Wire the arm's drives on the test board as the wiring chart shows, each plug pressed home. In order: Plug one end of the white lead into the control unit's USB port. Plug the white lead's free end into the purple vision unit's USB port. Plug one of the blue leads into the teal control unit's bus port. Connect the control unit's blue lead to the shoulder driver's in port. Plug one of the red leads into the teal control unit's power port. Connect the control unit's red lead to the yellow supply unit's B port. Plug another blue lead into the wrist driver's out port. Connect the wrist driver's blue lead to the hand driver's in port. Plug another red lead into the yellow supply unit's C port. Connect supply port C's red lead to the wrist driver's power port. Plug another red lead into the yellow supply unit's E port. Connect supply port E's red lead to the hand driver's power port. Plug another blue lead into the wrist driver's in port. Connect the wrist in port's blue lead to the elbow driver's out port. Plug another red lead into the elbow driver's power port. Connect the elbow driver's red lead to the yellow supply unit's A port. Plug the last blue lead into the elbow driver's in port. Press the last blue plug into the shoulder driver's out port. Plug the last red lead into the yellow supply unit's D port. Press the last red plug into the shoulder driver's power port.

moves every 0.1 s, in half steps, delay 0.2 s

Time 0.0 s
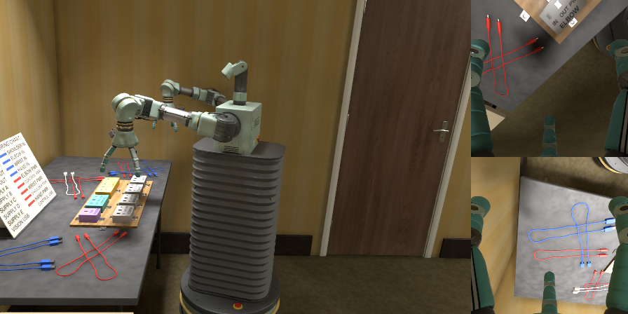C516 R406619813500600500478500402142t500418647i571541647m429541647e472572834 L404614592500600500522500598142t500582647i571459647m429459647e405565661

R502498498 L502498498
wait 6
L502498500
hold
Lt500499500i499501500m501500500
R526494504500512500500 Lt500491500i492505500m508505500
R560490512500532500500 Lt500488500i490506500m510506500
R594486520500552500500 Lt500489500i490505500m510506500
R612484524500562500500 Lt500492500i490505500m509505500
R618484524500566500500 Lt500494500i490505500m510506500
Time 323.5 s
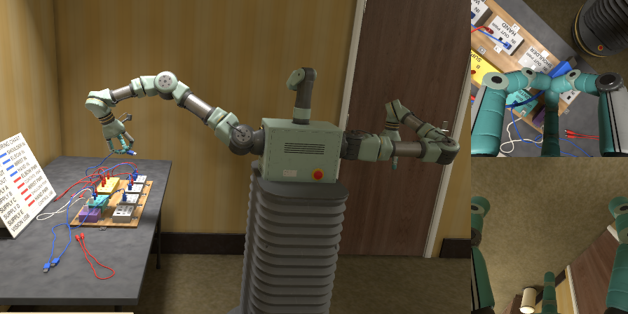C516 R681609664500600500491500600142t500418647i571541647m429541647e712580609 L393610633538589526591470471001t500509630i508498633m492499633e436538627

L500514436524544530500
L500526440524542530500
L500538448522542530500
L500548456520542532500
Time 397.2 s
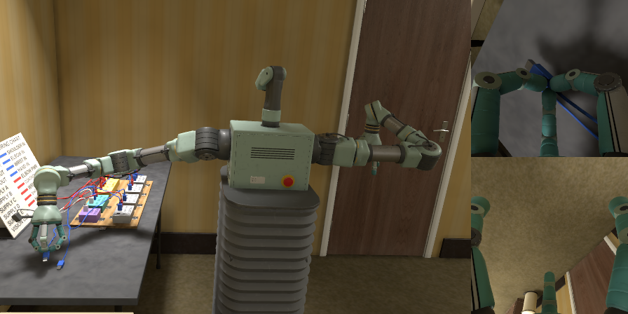C516 R650610639500600500491500600142t500418647i571541647m429541647e681579584 L361665519514588455404523515006t500509632i510494631m491494632e398611598

hold
L500464500t500496498i497502499m505503497
L500428500t500496497i497502498m505504496
L500400498t500495497i496502498m506504496
L502400498
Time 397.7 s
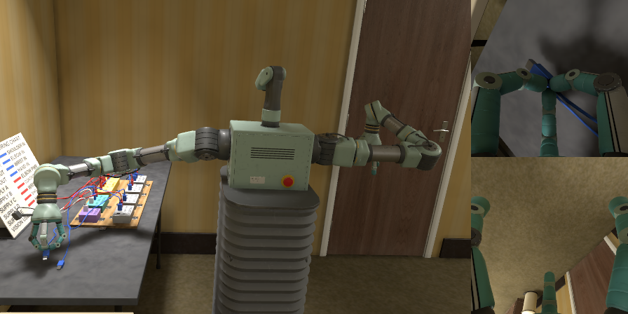C516 R649609639500600500491500600142t500418647i571541647m429541647e681579584 L361661519514588455404523515005t500509632i510494630m491494632e398610599

L502410496t500495497i497502499m507505495e490468496
L502426496t500494496i497502498
L502454498t500495497i499501500m506505496
hold
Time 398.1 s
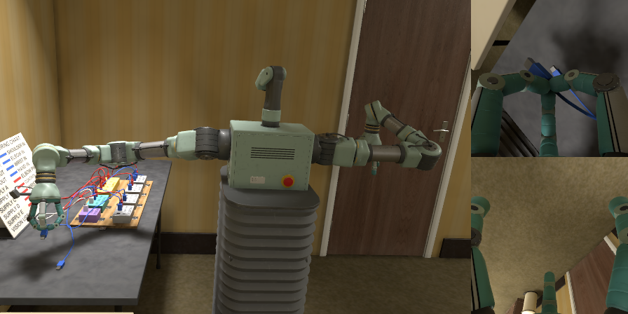C516 R650610639500600500491500600142t500418647i571541647m429541647e681579584 L361644519514588455404523515002t500508632i507496629m492493632e396602600

hold
hold
B500499500
B500491500
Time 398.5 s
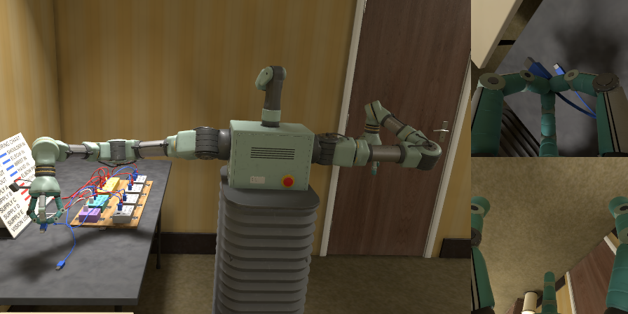C516 R649609639500600500491500600142t500418647i571541647m429541647e681579584 L361640519514588455404523515002t500508632i507496629m492493632e395600600

B500476501
L508492498 B500461501
B500451501
B500447501
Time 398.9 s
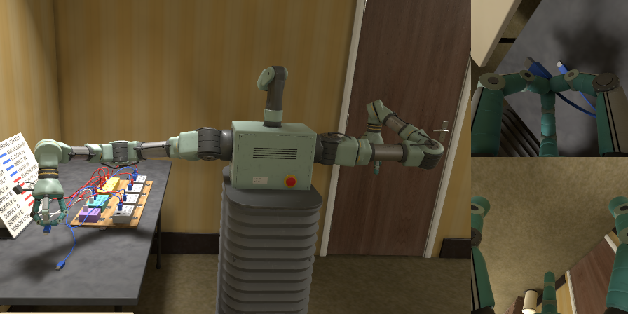C516 R654608640501600500491500600142t500418647i571541647m429541647e686579584 L366642519515588455404524515002t500508632i507496629m492493632e400600600

B500449501
B500459501
B500475500
B500491500
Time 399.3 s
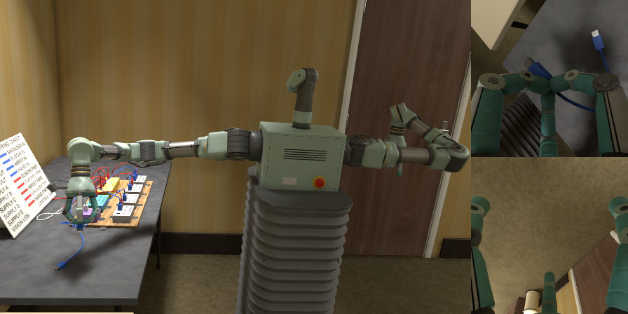C516 R679610642499600500491500600142t500418647i571541647m429541647e707579586 L391639521514588455404523515002t500508632i507496629m492493632e421600601

hold
hold
hold
hold
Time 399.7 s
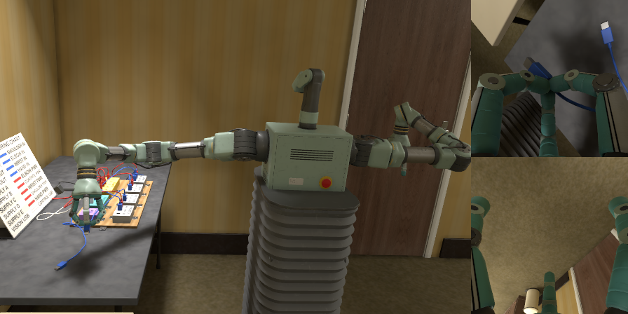C516 R681609643500600500491500600142t500418647i571541647m429541647e714579588 L393641521515588455404523515002t500508632i507496629m492493632e428600601

hold
hold
hold
hold
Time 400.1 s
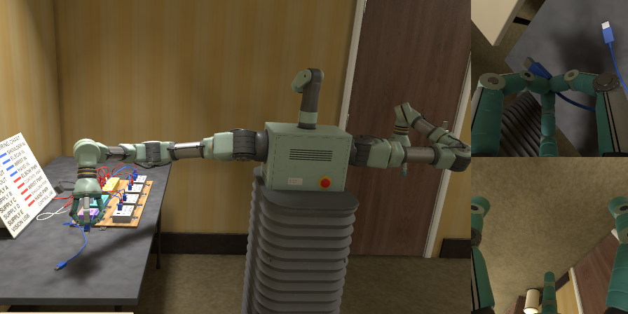C516 R682610642500600500491500600142t500418647i571541647m429541647e714579587 L394640521514588455404523515002t500508632i507496629m492493632e428600602

hold
hold
hold
L502496532512502504500
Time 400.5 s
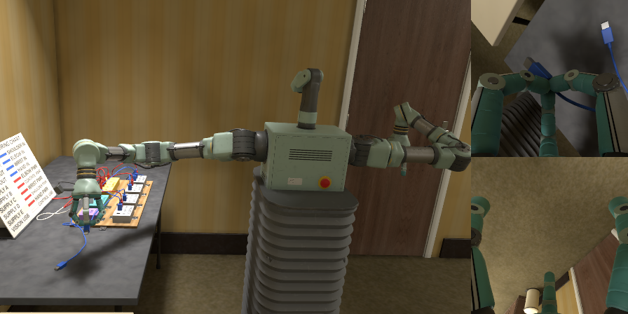C516 R681609642500600500491500600142t500418647i571541647m429541647e714579587 L394640521515588455404523515002t500508632i507496629m492493632e428600602

L502496566524506506500
L502496596534508510500
L504496608538510512500t500495497i498501499m506506495
L504496612542508512500t500494496i497502498m507506494
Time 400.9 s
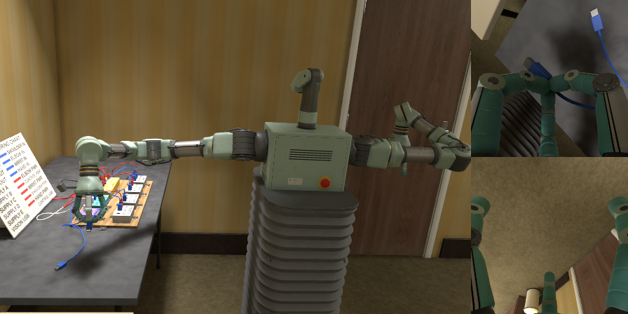C516 R681609642500600500491500600142t500418647i571541647m429541647e714579587 L394640529511592463404519519002t500508632i507496629m492493632e428598605

L504496614542510512500t500493496i496502498m508507494e514452552
L502498614542510514500t500493495i496503497m509507493e514454546
L502498614542510514500e520456550
L502498614542510516500t500493495
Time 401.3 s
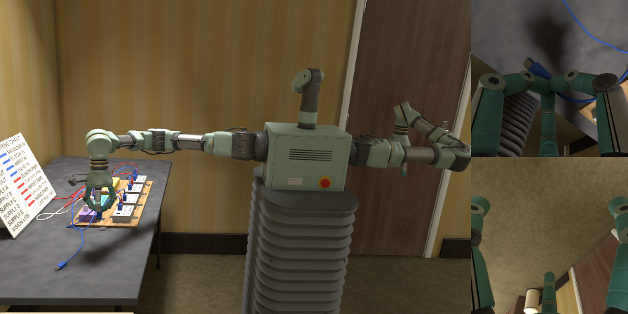C516 R682610643500600500491500600142t500418647i571541647m429541647e714579587 L394640551502599487404506528001t500508633i506496629m492493633e430590615

L502498614542510516500
L504498614542510516500t500494496i497502498m508507494
L502498612540510516500t500495497i498501499m506506495e522456536
L502502612540510518500e524464536
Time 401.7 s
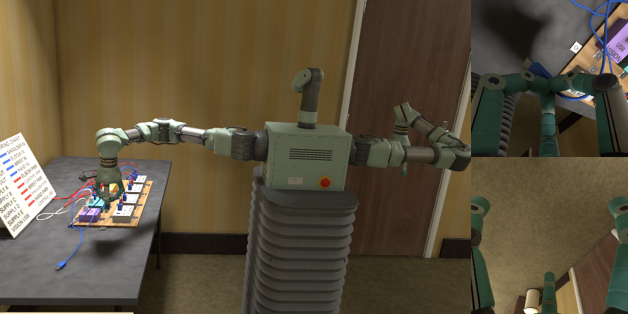C516 R682610643500600499491501600142t500418647i571541647m429541647e714579587 L394640573492599514406488533001t500508633i506496629m492493633e434582624

L502506610540510518500
L502520600536508516500t500494496i498502499
L502532584530506514500
L502544556520504510500
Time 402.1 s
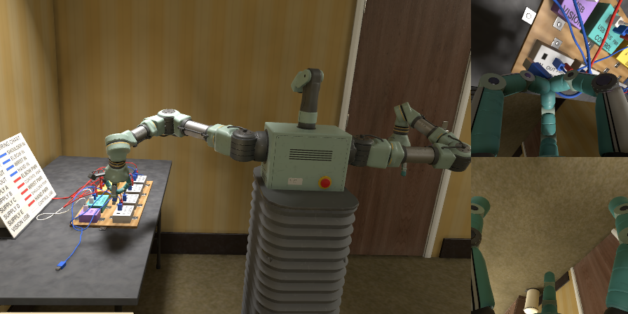C516 R682610643500600500491500600142t500418647i571541647m429541647e714579587 L395641595484591539411470534001t500508633i506496630m492493633e439574630

L502548530
L500534508
L500516500
hold
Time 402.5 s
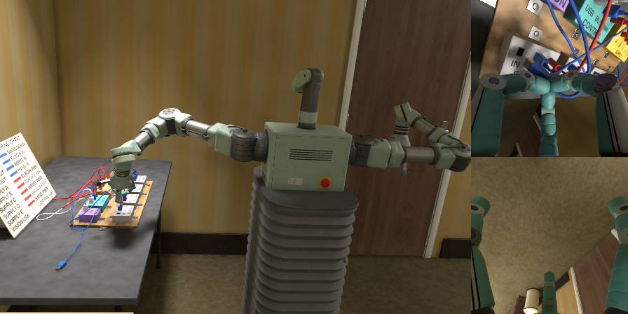C516 R682610643500600500491500600142t500418647i571541647m429541647e714579587 L395649605480585549414461532001t500508633i506496630m492493633e440574632

hold
hold
hold
hold
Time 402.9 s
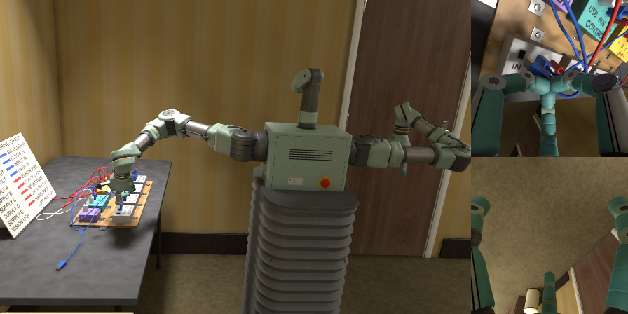C516 R682610642500600500491500600142t500418647i571541647m429541647e714579587 L395650605480585549414461532001t500508633i506496630m492493633e440575632

L500508496504500504500
L502518494506502508500
L502522494506500510500e494518492
L502516496504500508500e496520496
L502510498
L502506500
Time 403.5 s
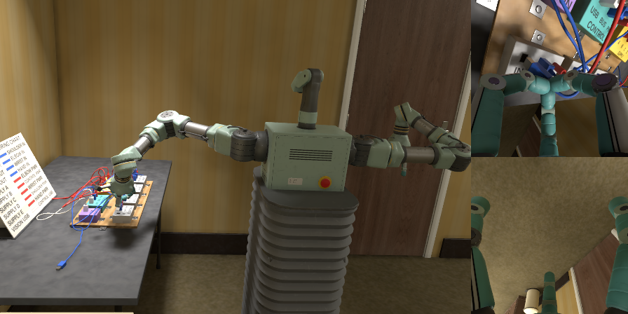C516 R682609642500600500491500600142t500418647i571541647m429541647e714580587 L395653605477583551415457531001t500508633i506496630m492493633e439577631

L504508502
hold
L504504502
L504502502
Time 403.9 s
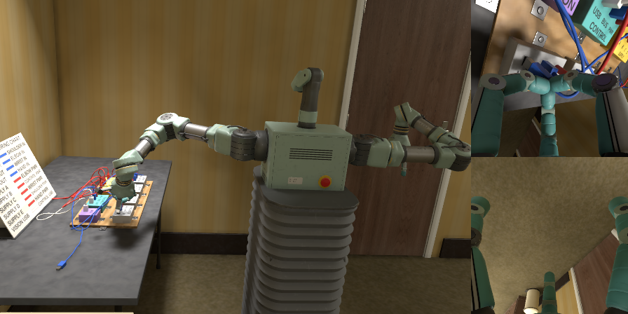C516 R682610642500600499491501600142t500418647i571541647m429541647e714579587 L395655605475582552416455531001t500508633i506496630m492493633e439579631

L504504502
L500504502502500498500
L496502496502500488500
L492498488502500480500
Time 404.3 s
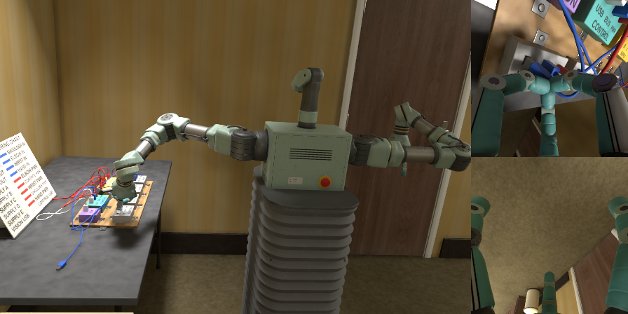C516 R682610642500600500491500600142t500418647i571541647m429541647e714579587 L396656606475582552416455531001t500508633i506496630m492493633e439579631

L490496482502500476500
L490498480502500480500t500493496i497502498m508507494
L492500480502500484500t500492495i496503497m509507493
L496502482500500490500i495503496m510508492
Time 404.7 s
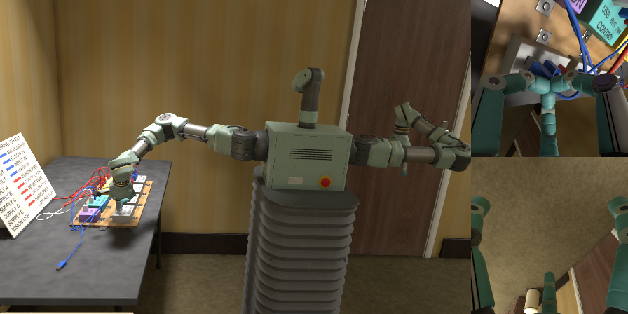C516 R682610643500600500491500600142t500418647i571541647m429541647e714579587 L395656605484583553412463530001t500508633i506496630m492493633e437579628

L498502486488500492500
L498504494476500494500
L498502500466500492500
L500502502464500492500
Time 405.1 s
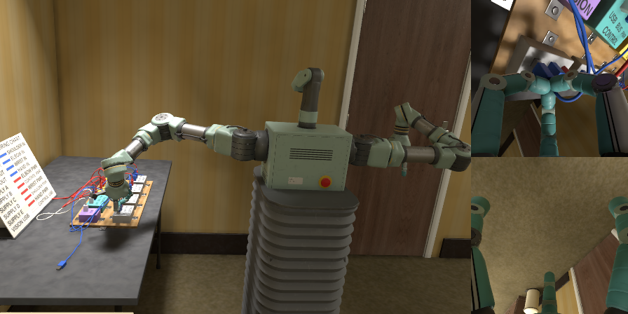C516 R682610642500600500491500600142t500418647i571541647m429541647e714579587 L394656602490585552409471531001t500508633i506496630m492493633e435579625

L500500500464500494500
L500500500464500494500e538540548
L500500498464500494500
L500502500462500492500
